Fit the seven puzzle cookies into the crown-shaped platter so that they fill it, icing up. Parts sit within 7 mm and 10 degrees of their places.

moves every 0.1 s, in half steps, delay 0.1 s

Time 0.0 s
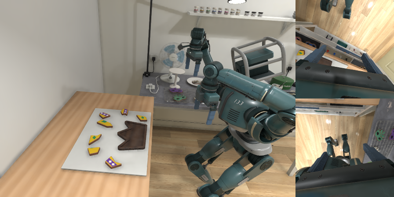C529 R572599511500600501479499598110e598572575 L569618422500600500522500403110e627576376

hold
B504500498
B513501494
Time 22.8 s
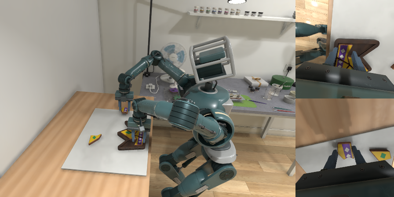C529 R475666503500600501600500495046e520593558 L497666432500600500400500508045e534584373

R557482415e499470454 L401486506500510500500
R565494403e495470440 L384494507500512500500
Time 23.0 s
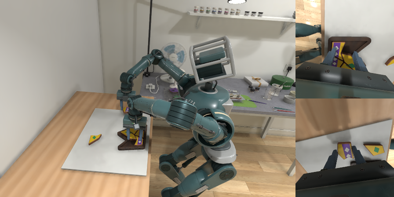C529 R480663495500600501600500495046e520590553 L488664432500600499401500512051e530586377

R569498397e492476434 L376498506501514502500
R570502399e491480429 L374500507501514502500
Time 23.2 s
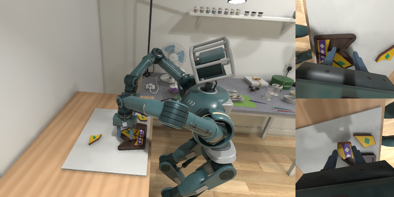C529 R487663484500600502600500495046e519587546 L475664433500600499401500516051e524590382

R563506407e494484430 L377502507500514500500
R546508434 L387504507498512501500
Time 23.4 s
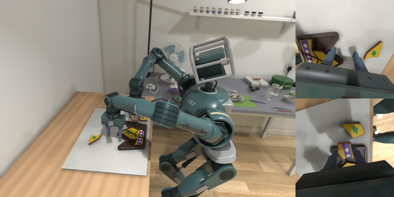C529 R495663473500600502600500495046e519585537 L461664433501600500402501522051e517596390

R528508459 L399506505500510503500
R515506480 L420508503500508503500
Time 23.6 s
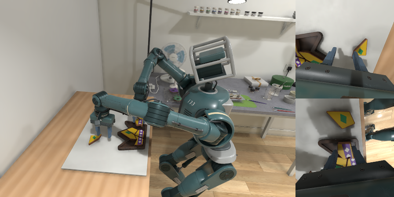C529 R499664467500600502600500495046e518585533 L449664434501600499403501526051e512602399

R506502492 L444508501500506503500
R500500497 L468506503
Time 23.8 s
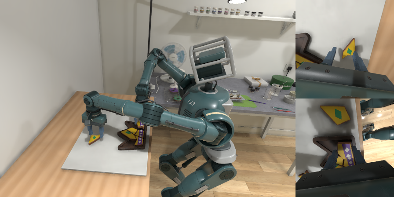C529 R501664465500600502600500495046e518585532 L441665434501600500404501529051e509607405

hold
hold
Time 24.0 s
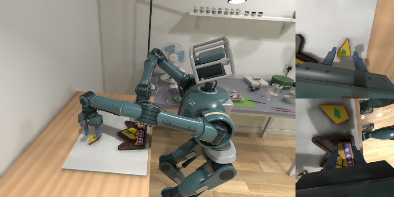C529 R501664465500600502600500495046e518585532 L439666434500600500404500529051e509608407

L499502498
R498506501 L499512498
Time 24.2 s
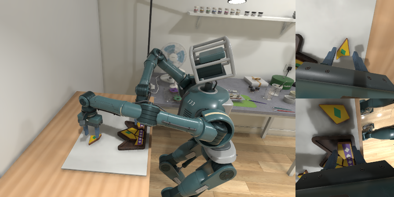C529 R501664465500600502600500495046e518585532 L439666434500600499404500529051e509608407

R498512501 L500522500500502500500
R500518500 L500526500
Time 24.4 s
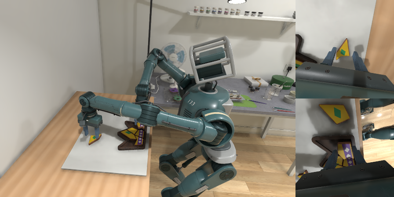C529 R500665465500600502600500495046e518585532 L439667434500600499404500529051e508609406

R500520500 L500524500500500500500
R500516500 L500516500
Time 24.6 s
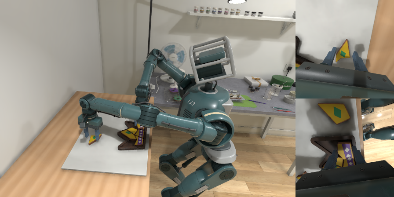C529 R500667465500600502600500495046e517586532 L439670434500600499405500530051e508610406

R500510500 L500510500500500500493
R501506502
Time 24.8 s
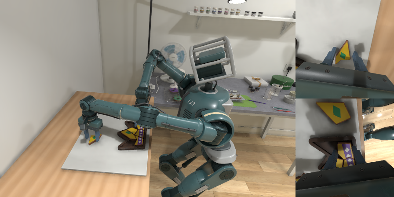C529 R500669465500600502600500495046e517587532 L439672434500600499405500530050e508611406

L500502500500500500493
L500500500500500500493
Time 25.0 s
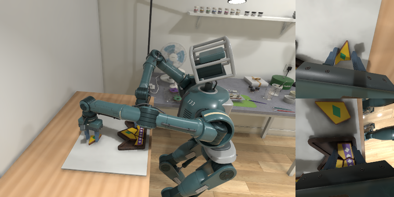C529 R500669465500600502600500495046e517587532 L439672434500600499405500530041e508611406

R500500500 L500500500500500500495
hold
hold
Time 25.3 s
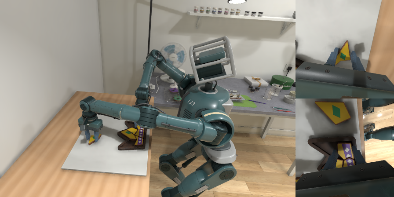C529 R500669465500600502600500495046e517587532 L439672434500600499405500530039e508611406

R500500500499500498510
R500500500499500498508
hold
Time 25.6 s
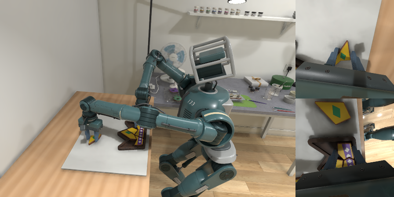C529 R500669465500600501600500495053e517587532 L439672434500600499405500530039e508611406

hold
L500494500
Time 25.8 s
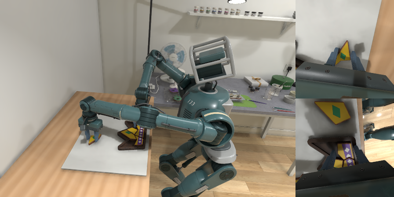C529 R500669465500600501600500495056e517587532 L439672434500600499405500530039e508611406

L500482500
R500496500 L505470503500506500500
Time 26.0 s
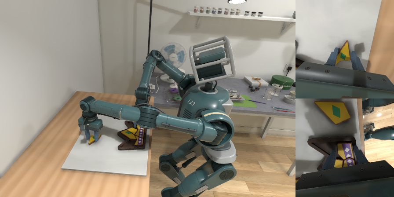C529 R500669465500600501600500495054e517587532 L439671434500600499405500530039e508610406

R500488500 L513466510500514500500
R502476506500498500500 L529470520500532500500
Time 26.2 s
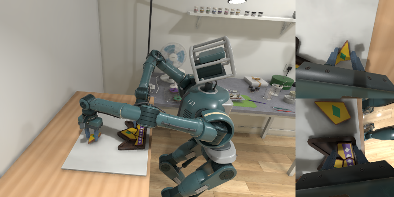C529 R500669465500600501600500495054e517587532 L439668435500600499406500533039e509608405

R507466518500496500500 L551480534500554500500
R513458541500490500500 L568486548500574500500
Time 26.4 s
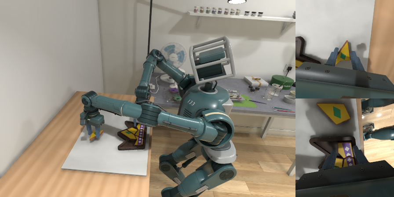C529 R501666466500600501600500496054e518585535 L443665438499600499412500547039e511604402

R522452568500482500500e532478574 L581492558499590498500e518464475
R528450591500476500500e544482595 L590496563499598498500e516470482
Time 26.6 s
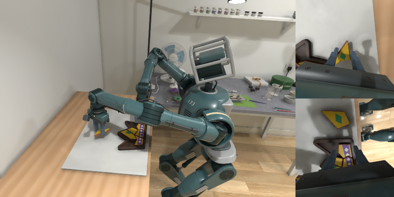C529 R503661471500600501600500501054e521583543 L451663443499600499431500572039e513600399

R532446603500472500500e553494609 L593498563502600499500e511480486
R535448609500470500500e558506612 L592502562502600499500
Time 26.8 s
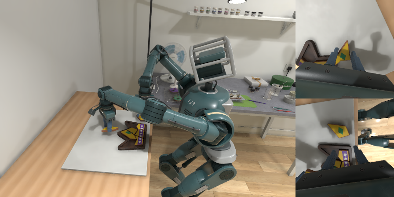C529 R506655482500600501599500511054e527582555 L462663451499600499463501593039e514597397

R536450610502470499500e563516612 L590504563500600497500
R537452612502470499500e568526605 L584504558499592498500
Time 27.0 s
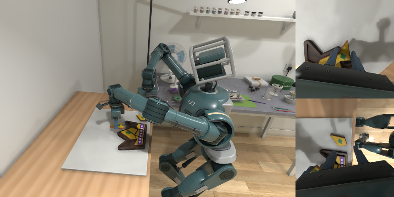C529 R510649494500600500598500522054e534584568 L472663458499600500501500600039e515596397

R536452610502470499500e573536598 L575506550500580500500
R535456606502470499500e571542584 L557506538502562499500
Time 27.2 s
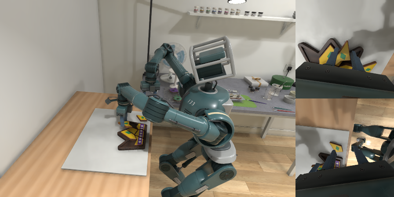C529 R514644507500600500594500533054e543588579 L481664464499600499535501594039e515596399

R530462597502472499500e565546571 L537508526500540497500
R522472578503478500500 L519506513500522500500
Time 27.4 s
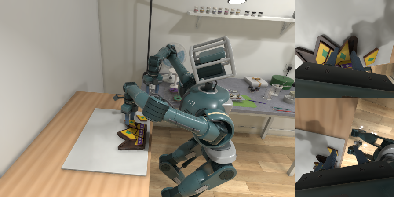C529 R518639518500600500590500544054e550593588 L487664468500600500554500584039e514596400

R516484551503486500500 L507504505500508500500
R510494528502494499500 L500500500
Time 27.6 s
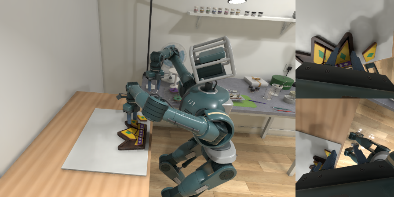C529 R520636526500600500586500550054e554597591 L488665469500600499559501581039e514597400

hold
hold
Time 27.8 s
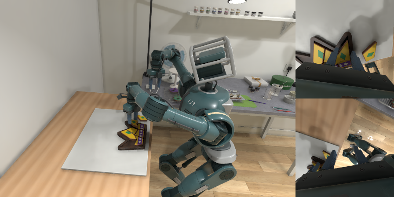C529 R521636528500600500586500552054e555598592 L488665469500600500559500581039e514597400

hold
L500506500
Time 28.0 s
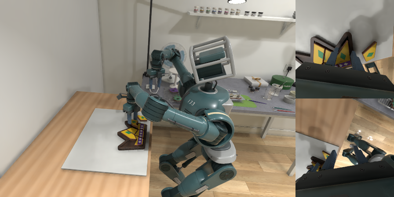C529 R521636528501600500586499552054e555598592 L488665469500600500559500581039e514597400

L498512501
L498518501
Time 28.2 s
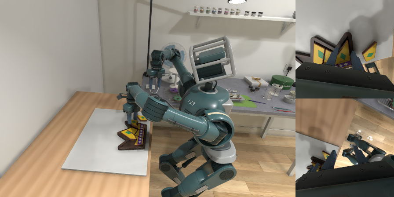C529 R521636528501600500586499552054e555598592 L488666469500600500559500581039e514597400

L499520498
L502516499
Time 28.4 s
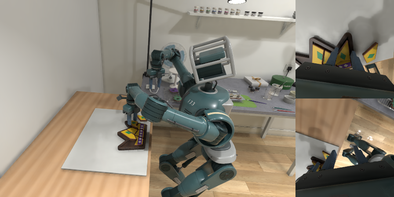C529 R521636528501600500586499552054e555598592 L488668469500600500559500581039e513598400

L500512500
hold
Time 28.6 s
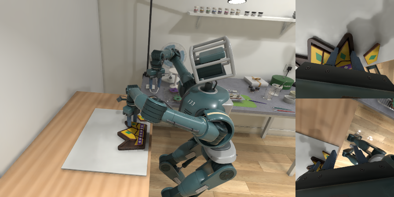C529 R521636528501600500586499552054e555598592 L488670469500600500559500581039e513599400

hold
L500502500500500500510
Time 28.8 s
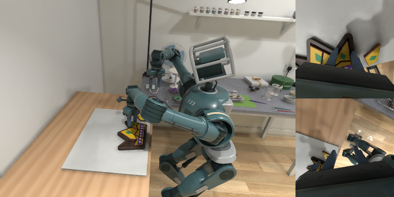C529 R521636528501600500586499552054e555598592 L488670469500600500559500581039e513599400

L500502500500500500508
hold
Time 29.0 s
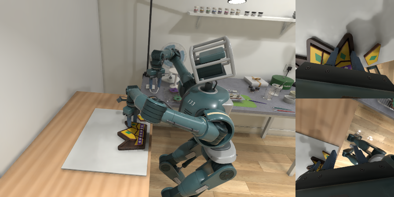C529 R521636528501600500586499552054e555598592 L488670469500600500559500581045e513599400

hold
L500498500
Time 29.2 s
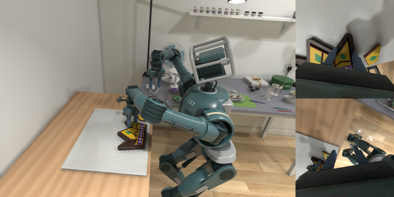C529 R521636528501600500586499552054e555598592 L488670469500600500559500581047e513599400

L500492500
L500482503
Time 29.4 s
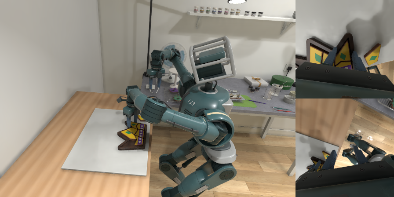C529 R521636528501600500586499552054e555598592 L488670469500600500559500581047e513599400

L510476518
L523476538500502500505
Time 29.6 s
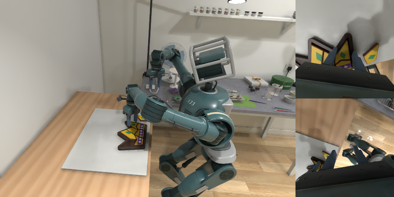C529 R521636528501600501586499552054e555598592 L489667471500600500559500581047e513598401

L540482568500504500500
L551492585500506500500
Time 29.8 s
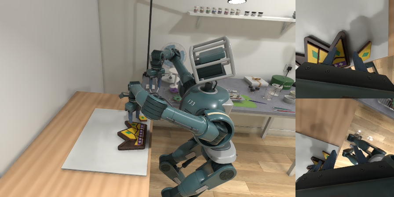C529 R521636528501600501586499552054e555598592 L493665478500600500560500580052e513596407

L545502574
L530508550500502500500
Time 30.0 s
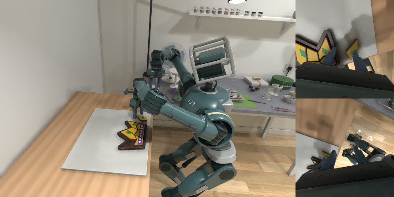C529 R521636528501600500586499552054e555598592 L498665487500600499562501579052e513596415

L515508524
hold
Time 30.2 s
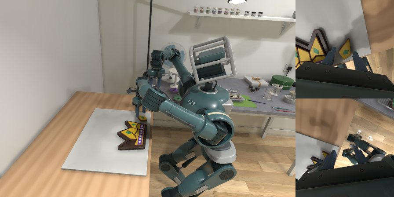C529 R521636528501600501586499552054e555598592 L500666490500600499562501579052e513596418

hold
hold
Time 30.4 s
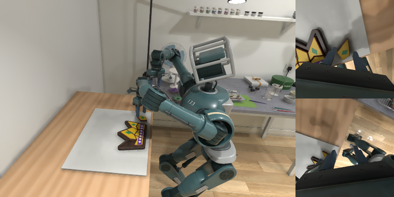C529 R521636528501600501586499552054e555598592 L500666490500600500562500579052e513596418

L500510500
L500522500500502500500
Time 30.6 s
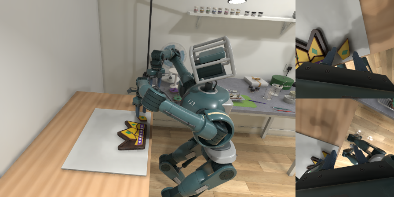C529 R521636528501600500586499552054e555598592 L500667490500600500562500579052e513597418

L499526498
L500524500
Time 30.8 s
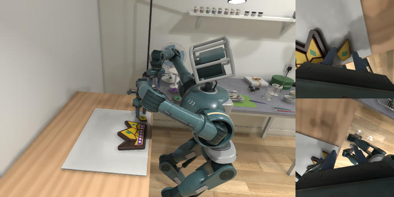C529 R521636528501600500586499552054e555598592 L500670490500600500563500578052e512598418

L500516500
L500510500501500502493
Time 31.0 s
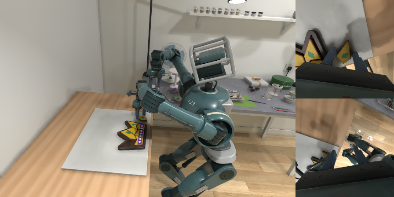C529 R521636528501600500586499552054e555598592 L500672490500600500563500578052e512599418

hold
hold
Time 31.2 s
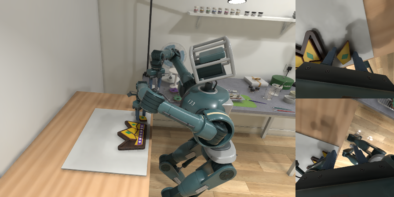C529 R521636528501600500586499552054e555598592 L500672490499600500563500578045e512599418

L500498500500500500493
hold
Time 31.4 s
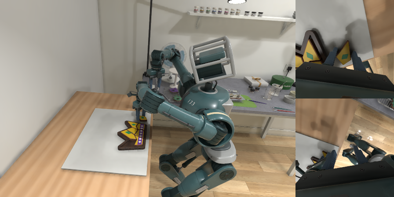C529 R521636528501600500586499552054e555598592 L500672490499600500563500578041e512599418

L500500500500500500495
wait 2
L500498500
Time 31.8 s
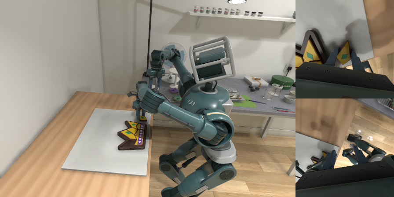C529 R521636528501600500586499552054e555598592 L500672490499600500563500578040e512599418

L500488500
L499476498500498500500
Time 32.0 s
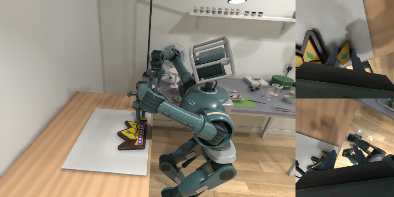C529 R521636528501600500586499552054e555598592 L500671490499600500563500578040e512599418

L496468483500490500500
L491466461500478500500
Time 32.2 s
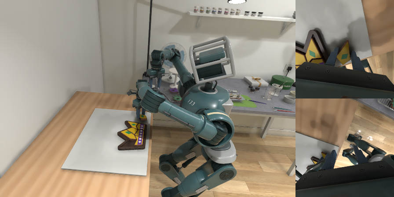C529 R521636528501600500586499552054e555598592 L499668488499600500560500580040e513597416

L483472429499460498500
L476484398499444498500e520474414
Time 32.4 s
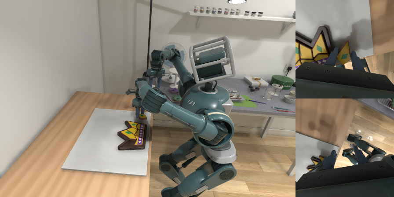C529 R521636528501600500586499552054e555598592 L498664481500600500548500588040e514594409

L472492383500436500500e527476403
R500498500 L472496381500432500500e531484402
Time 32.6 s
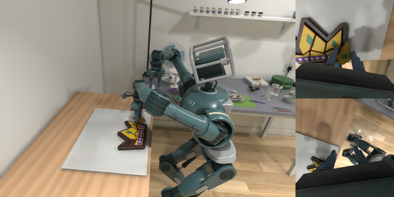C529 R521636528501600500586499552054e555598592 L495663468499600500524500597040e517592398

L471498379499432498500e535492407
L471502379499432498500
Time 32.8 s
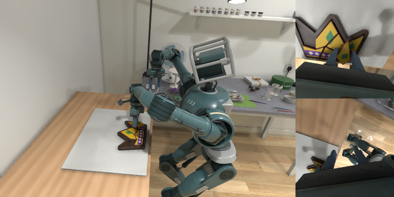C529 R521636528501600500586499552054e555598592 L492663454500600500498500600040e521591387

L474504382498434501500
L475506391498440501500
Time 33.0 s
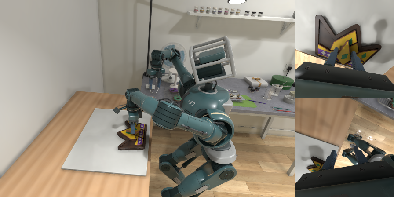C529 R521636528501600500586499552054e555598592 L489664441500600500472500596040e526591378

L481506420499456498500
L487508449499472498500
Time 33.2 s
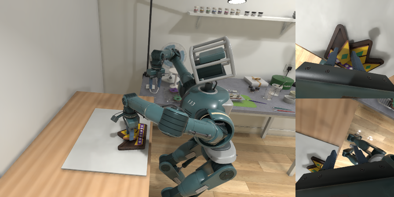C529 R521636528501600500586499552054e555598592 L487665431500600500455500589040e529592372

L493504475498486501500
hold
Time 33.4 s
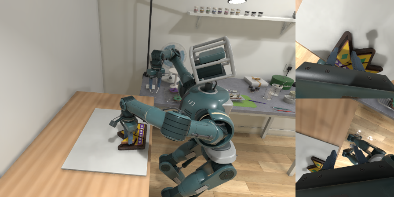C529 R521636528501600500586499552054e555598592 L486665428500600500450500586040e530593370

hold
hold
